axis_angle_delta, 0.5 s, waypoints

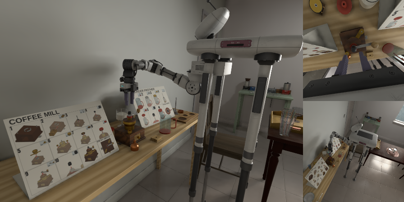R 484 405 240, -1 1 -100, 1 -100 -1, 34. Base. Camera -182 1087 490, 57 -78 -24, -80 -60 3

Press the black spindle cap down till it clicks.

done
